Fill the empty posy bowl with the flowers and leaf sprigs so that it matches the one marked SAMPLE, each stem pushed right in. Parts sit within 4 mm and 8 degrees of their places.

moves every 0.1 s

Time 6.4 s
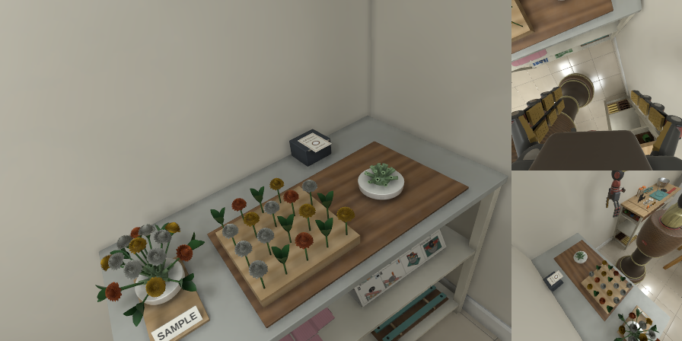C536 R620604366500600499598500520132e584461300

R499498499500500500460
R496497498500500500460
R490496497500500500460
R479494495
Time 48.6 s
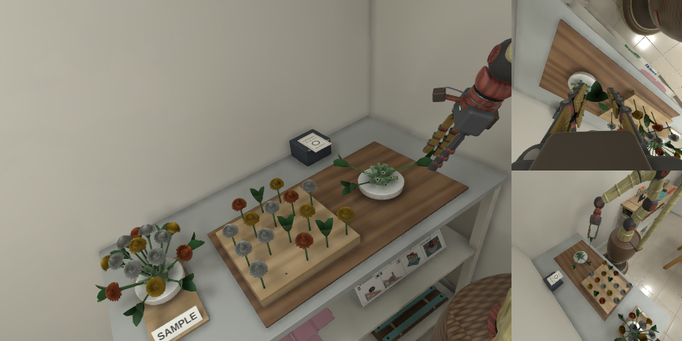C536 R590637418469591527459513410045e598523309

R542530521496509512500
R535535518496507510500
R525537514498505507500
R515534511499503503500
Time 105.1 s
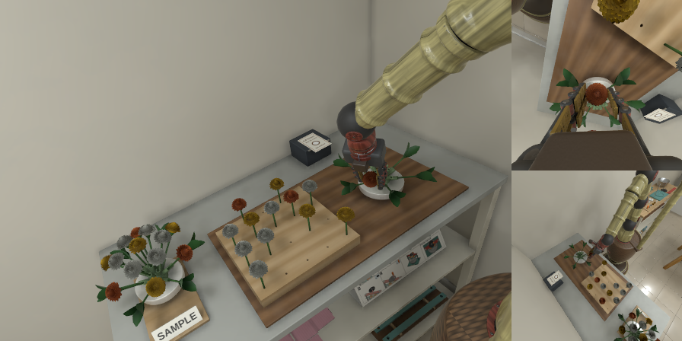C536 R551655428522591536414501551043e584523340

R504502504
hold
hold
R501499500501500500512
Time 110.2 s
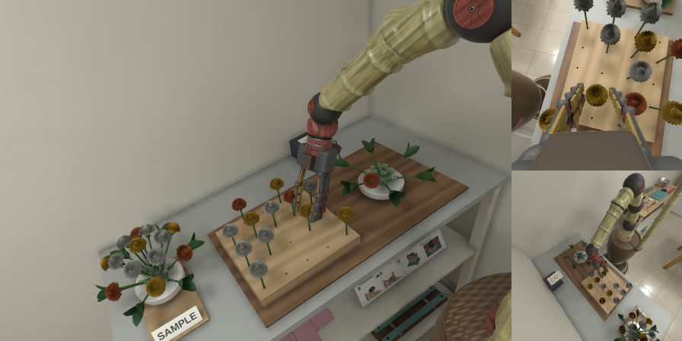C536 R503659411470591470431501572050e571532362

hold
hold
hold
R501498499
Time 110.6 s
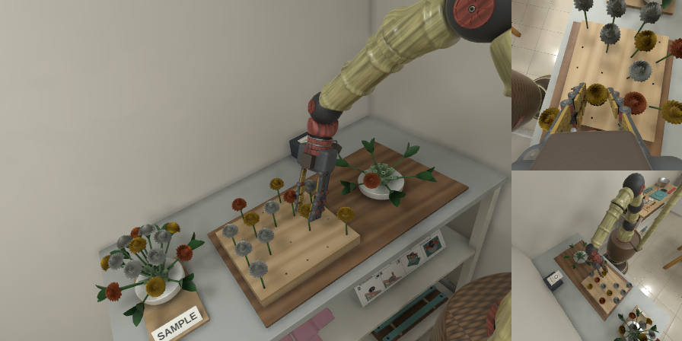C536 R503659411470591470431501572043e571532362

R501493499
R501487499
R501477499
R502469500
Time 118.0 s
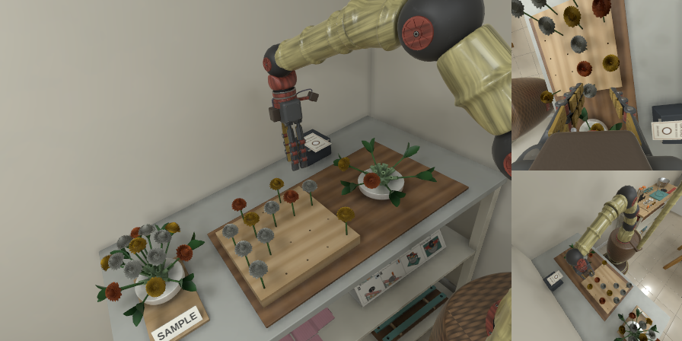C536 R498639443495598481467516593055e561540374

R459505484501505520500
R459506484500505520500
R460505484500505520500
R459505484500505520500
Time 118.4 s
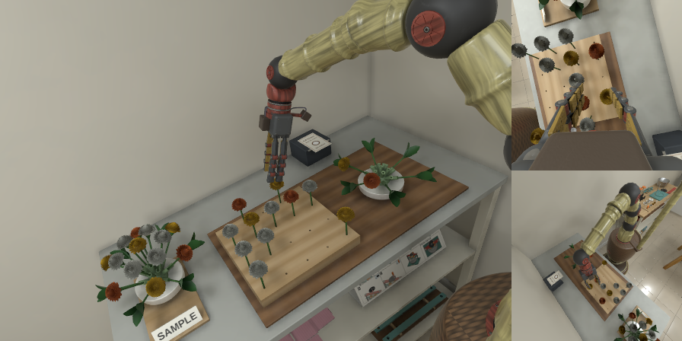C536 R480641437468593484471507595055e562538370

R459506483500505519500
R459507483500505518500
R461507485500504515500
R465507486499502511500
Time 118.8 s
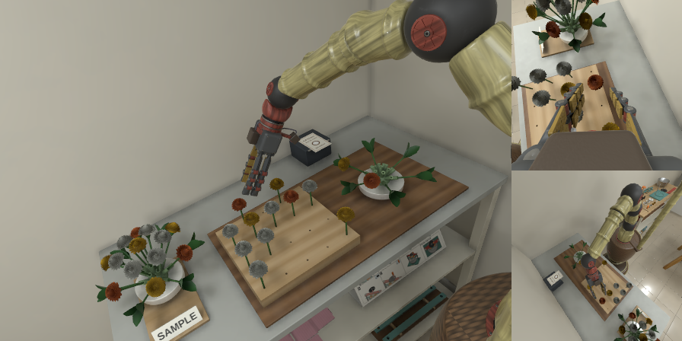C536 R463644432448584486476501597055e561538368

R472507489499501506500
R482506492500501503500
R491502495
R498499497
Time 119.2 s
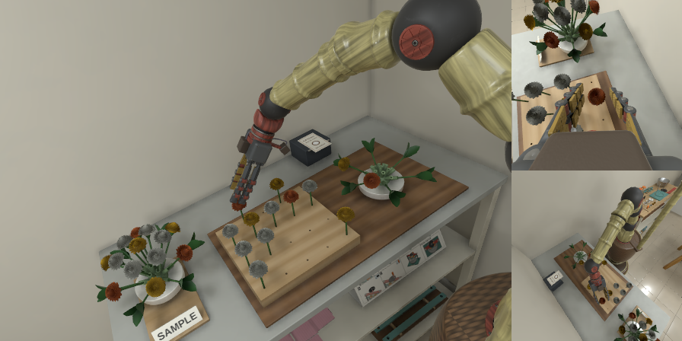C536 R456647429445582487477500597055e557540368

R501498499
hold
hold
hold
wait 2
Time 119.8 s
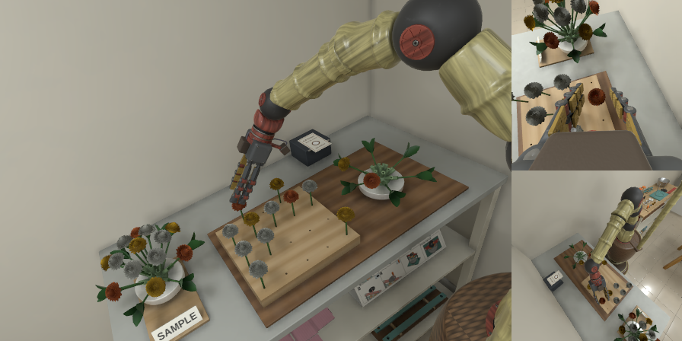C536 R456647429444582487477500597055e557540368

R500504498
R499511498
R499521498
R500526499500499501500
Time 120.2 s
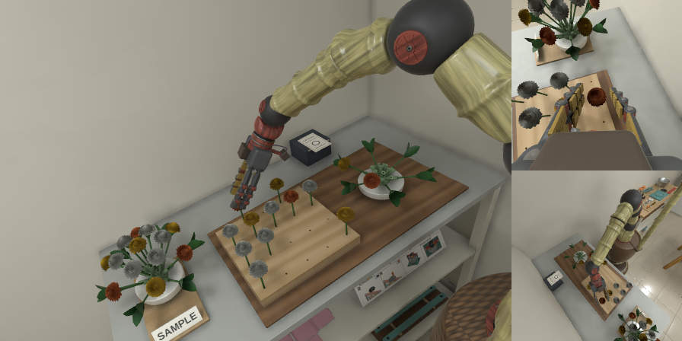C536 R455652429444582487477500597055e555542370

R501523499
R502514499
R502505499
Re494500504
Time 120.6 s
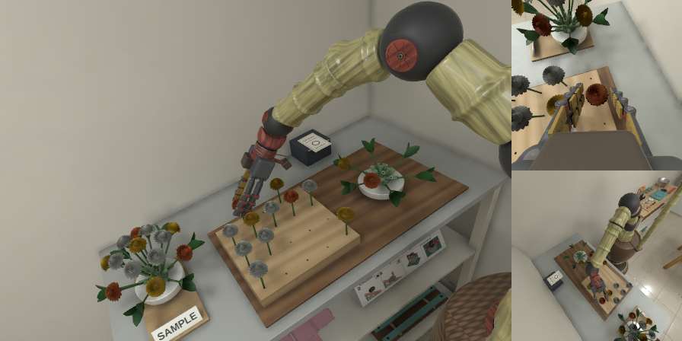C536 R455660428444582486476500597055e554545372

hold
R501498499500500500479
hold
hold
hold
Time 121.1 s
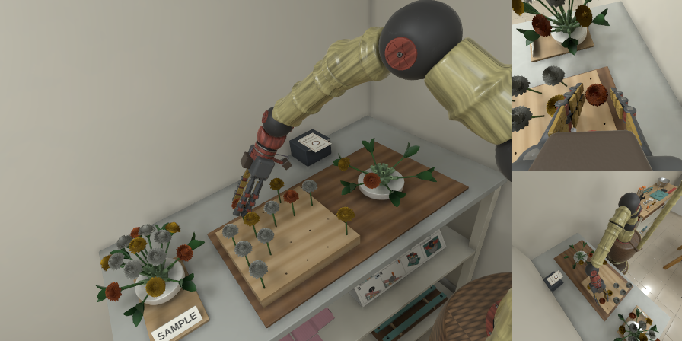C536 R455659428444582486476500597056e553544372

hold
hold
hold
hold
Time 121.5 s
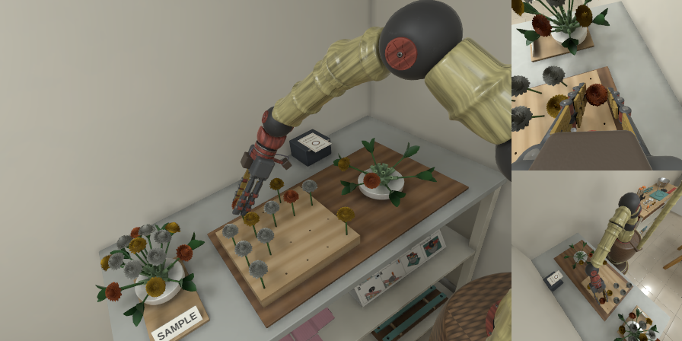C536 R455659428444582486476500597044e553544372

hold
hold
hold
R501493499
R501486499
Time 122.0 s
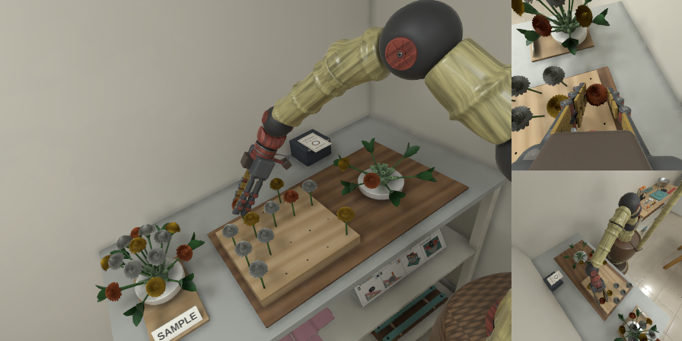C536 R455659428444582486476500597043e554544372

R502474499
R502465499
R504454500
R507448502
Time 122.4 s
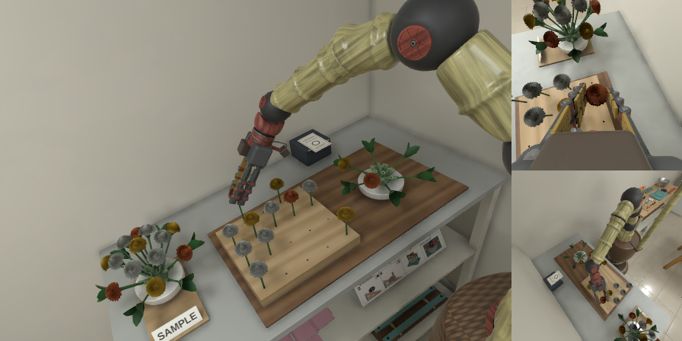C536 R455646428444582486476500597043e557539368

R514448506499501498500
R519453510497503497500
R526462516495505495500
R530471520494507494500
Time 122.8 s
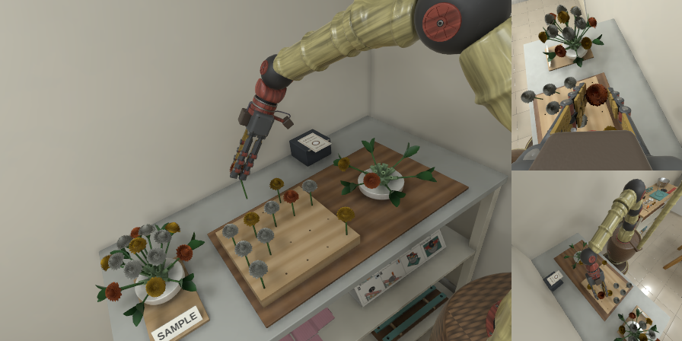C536 R462627432446583486480504598043e563534365

R535481525492510491500
R537489527491512489500
R539496529490513488500
R540499530490513488500
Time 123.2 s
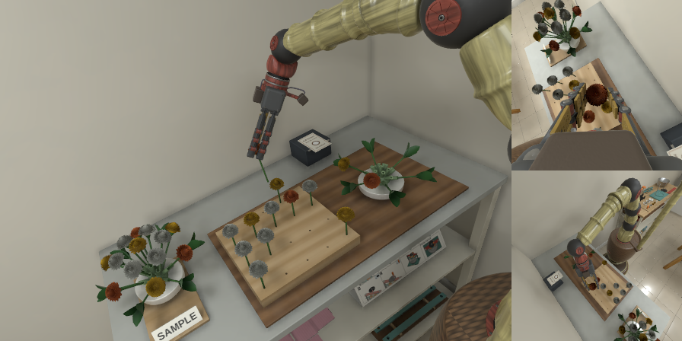C536 R475622442454587484494516599043e566535370

R541502530491513488500
R541503529492513487500
R542504528493514487500
R543503528493514487500
